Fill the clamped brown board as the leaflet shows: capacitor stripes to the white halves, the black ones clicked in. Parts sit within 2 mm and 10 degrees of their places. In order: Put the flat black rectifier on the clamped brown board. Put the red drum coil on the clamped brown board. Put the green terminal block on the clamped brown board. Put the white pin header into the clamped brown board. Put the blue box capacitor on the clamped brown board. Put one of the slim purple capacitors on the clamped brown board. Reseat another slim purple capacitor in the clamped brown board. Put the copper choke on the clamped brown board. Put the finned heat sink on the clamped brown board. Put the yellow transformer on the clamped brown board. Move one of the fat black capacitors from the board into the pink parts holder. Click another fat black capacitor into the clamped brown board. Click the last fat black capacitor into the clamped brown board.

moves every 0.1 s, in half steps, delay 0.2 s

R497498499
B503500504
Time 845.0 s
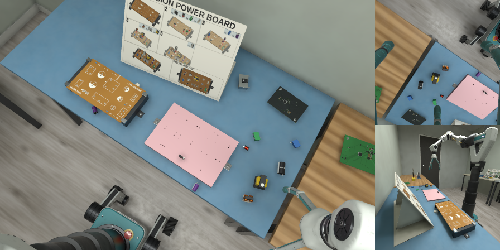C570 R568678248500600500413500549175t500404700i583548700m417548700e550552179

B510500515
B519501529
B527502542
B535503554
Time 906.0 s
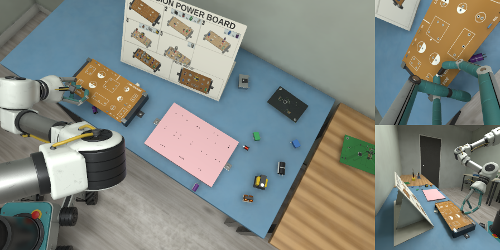C570 R416727369528583548457556429046t500554654i515508700m484507700e461633281

R499508498
R498506496
hold
hold
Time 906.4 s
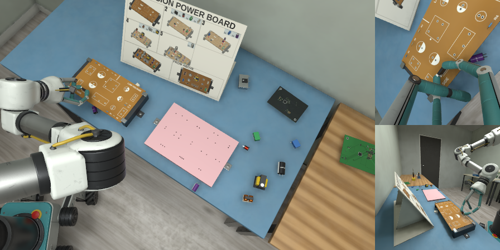C570 R416729369528583549457556430046t500554654i515508700m484508700e461634281

hold
R497502499
R499506498
hold
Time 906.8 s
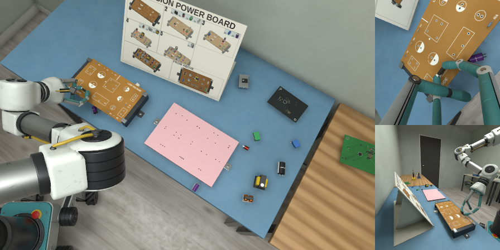C570 R416729369528583549457556430046t500554654i515508700m484508700e461634281

R499502498
hold
hold
hold
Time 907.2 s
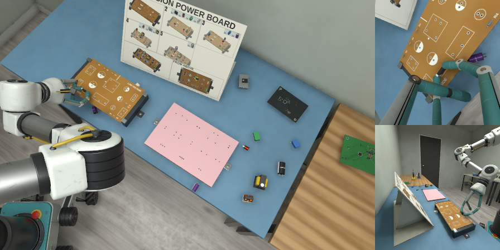C570 R416730369528583549457556430046t500554654i515508700m484507700e461635281

Ri503502500m497502500
Ri502501499
Rm498502499
Ri503502500m497502500
Ri504503501m498502500
Rm498502500
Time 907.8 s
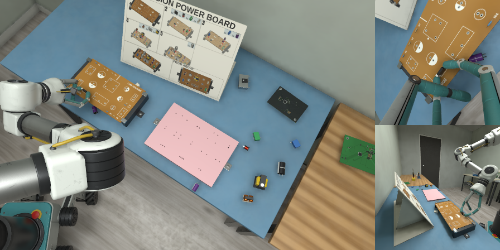C570 R416731369528583549457556430049t500554654i517509699m481509700e461635281

Ri502502500
hold
Rm500501500
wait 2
R497484499
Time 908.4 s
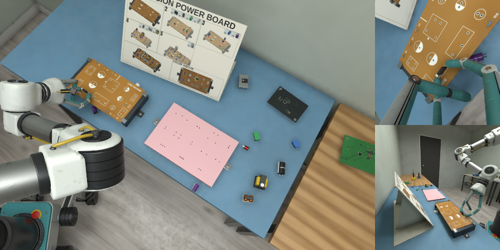C570 R416730369528583549457556430055t500554654i521512699m479512700e461635281

R497466499
R497438499
R496422497
R496436497
R498464496
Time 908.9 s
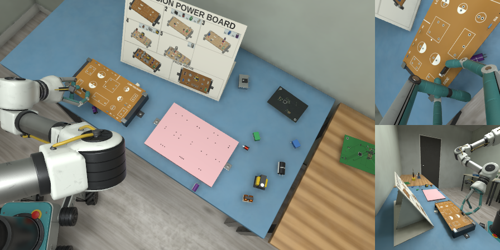C570 R416724369528583549457556430055t500554654i521512699m479512700e463631281

hold
hold
hold
hold
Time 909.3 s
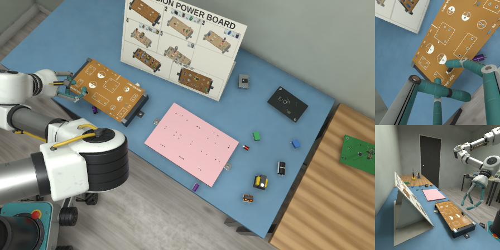C570 R416718369528583549457556430055t500554654i521512699m479512700e464629280

B499496500
B496488500
B493479500
B490471500
B488463500
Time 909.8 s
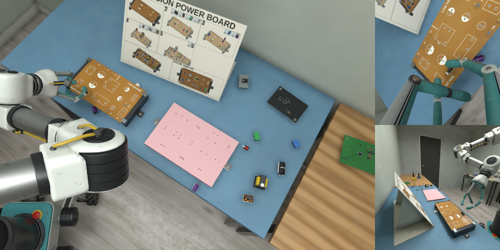C570 R418718368528583549457557430055t500554654i521512699m479512700e468629278

B485456499
B483450499
B482446500
B481442500
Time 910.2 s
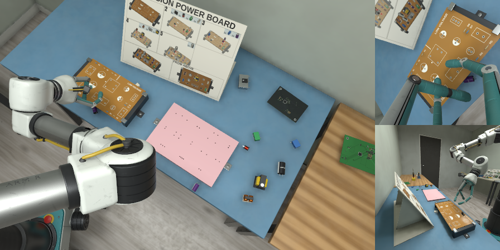C570 R436718362528583549457556430055t500554654i521512699m479512700e487629272

B479439499
B478438499
B479438499
B479438499
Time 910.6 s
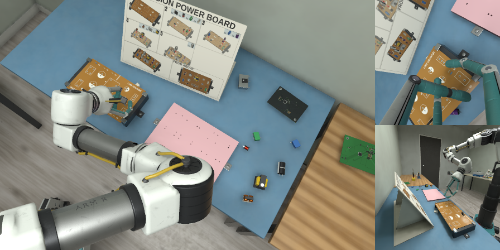C570 R463718353528583549457556430055t500554654i521512699m479512700e514629263

B480440500
B481443500
B483447499
B484453499
